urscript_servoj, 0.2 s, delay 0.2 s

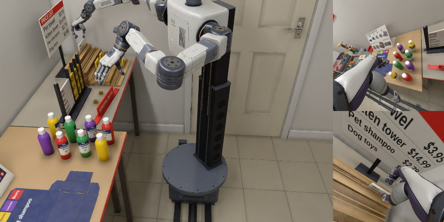R joints 79 94 -97 59 101 -37 0, 397 -813 1013, 0 0 -100, 80 -59 0, 35, tips 15 22 125, 24 72 126, 6 72 126, -10 40 66, -22 39 59. L joints 90 24 -80 116 56 -98 86, 502 13 1147, 0 0 -100, -100 0 0, 96, tips 15 12 123, 21 -106 124, 4 -106 125, -13 -107 122, -28 -104 102. Torso joints 792. Base. Camera 884 1160 1855, -40 -69 -61, -86 52 -2
servoj([1.3720, 1.6383, -1.6998, 1.0322, 1.7569, -0.6531, 0.0049]) # right
rq_move(162) # right
set_thumb([0.015, 0.022, 0.125]) # right
set_index([0.024, 0.072, 0.126]) # right
set_middle([0.006, 0.072, 0.126]) # right
set_ring([-0.010, 0.040, 0.066]) # right
set_little([-0.022, 0.039, 0.059]) # right
servoj([1.5626, 0.4154, -1.4030, 2.0174, 0.9828, -1.7136, 1.5084]) # left
rq_move(0) # left
set_thumb([0.015, 0.012, 0.123]) # left
set_index([0.021, -0.106, 0.124]) # left
set_middle([0.004, -0.106, 0.125]) # left
set_ring([-0.013, -0.107, 0.122]) # left
set_little([-0.028, -0.104, 0.102]) # left
set_torso([0.792])
set_base([0.000, 0.000, 0.0000])

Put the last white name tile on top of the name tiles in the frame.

servoj([1.3186, 1.5742, -1.7754, 0.8611, 2.0240, -0.5894, -0.2226]) # right
rq_move(161) # right
set_index([0.024, 0.072, 0.125]) # right
set_ring([-0.010, 0.041, 0.066]) # right
set_little([-0.022, 0.039, 0.060]) # right
servoj([1.5634, 0.4162, -1.4021, 2.0195, 0.9837, -1.7148, 1.5091]) # left
set_base([0.000, 0.000, 0.0001])
